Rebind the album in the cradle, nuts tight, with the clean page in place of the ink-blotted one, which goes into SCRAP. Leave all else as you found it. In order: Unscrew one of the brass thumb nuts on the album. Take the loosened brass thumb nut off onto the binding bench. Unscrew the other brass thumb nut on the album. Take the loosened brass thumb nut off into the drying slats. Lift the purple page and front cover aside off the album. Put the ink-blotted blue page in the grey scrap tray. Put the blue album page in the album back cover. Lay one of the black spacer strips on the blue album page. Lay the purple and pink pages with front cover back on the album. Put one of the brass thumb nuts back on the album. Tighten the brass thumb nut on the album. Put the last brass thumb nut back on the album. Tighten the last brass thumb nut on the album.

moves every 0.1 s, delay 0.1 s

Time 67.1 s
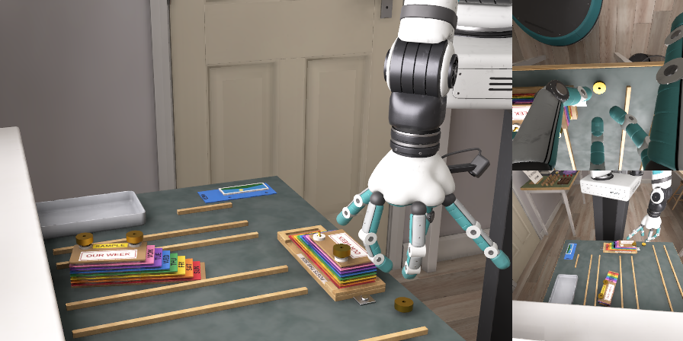C519 R550601467500600500434500425036t500474646i613463629m515521647r484521646l387464629e570448509

R489495508500550500500
R489496508500550500500
R489497508500550500500
R489498509500549500500
R489497509500549500500
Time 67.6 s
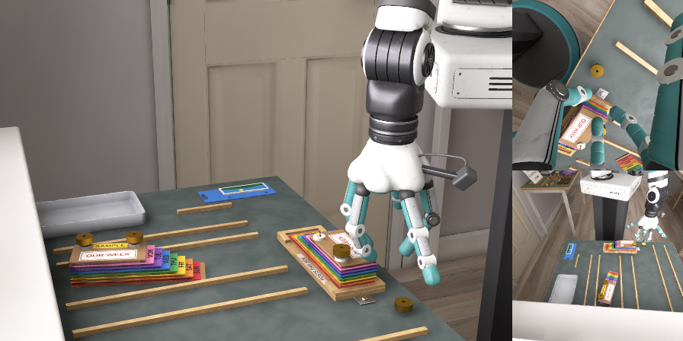C519 R544599471500600500401500512036t500474646i613463629m515521647r484521646l387464629e568446512

R489497509500550500500
R489497509500550501500
R489497508500550501500
R489497508500550500500
R489497508500550500500
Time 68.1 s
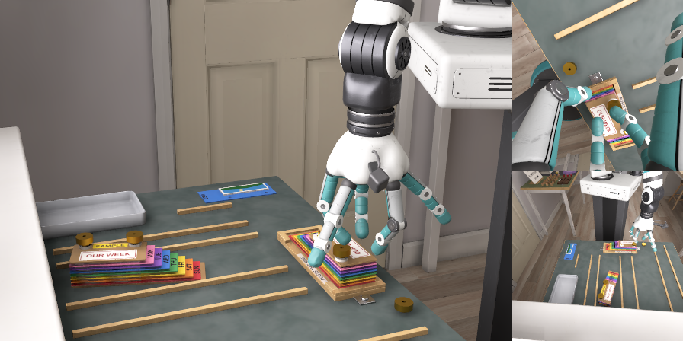C519 R537598475500600500453500588036t500474646i613463629m515521647r484521646l387464629e565445515

R489497508500549500500
R490497508500546500500
R491498507500540500500
R495498505500523500500
R499499502501507500500
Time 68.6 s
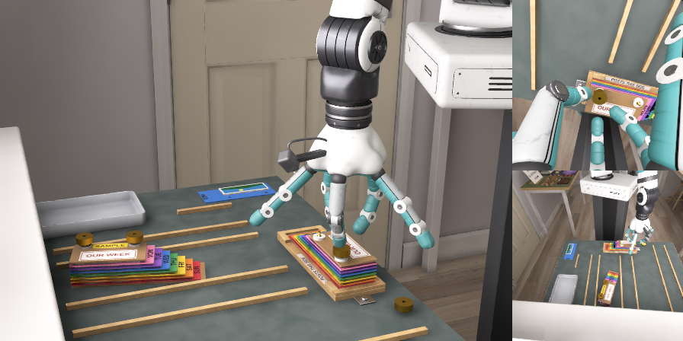C519 R531597479501600499539500592036t500474646i613463629m515521647r484521646l387464629e562445518

hold
R501499501500500501500
R501499501
hold
R501500501
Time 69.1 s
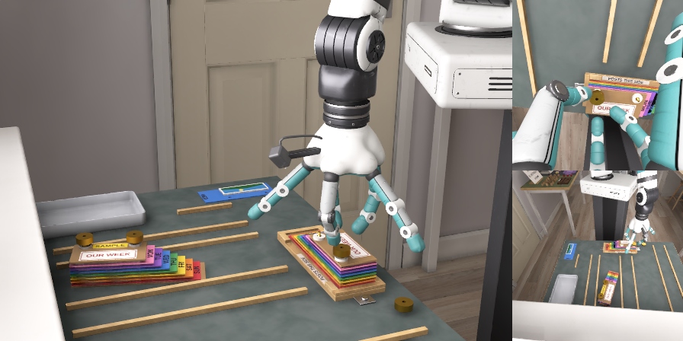C519 R531597480500600500545500589036t500474646i613463629m515521647r484521646l387464629e562445518

R501504501
R502508501500499500500
R502510501
R501511501
R501510501
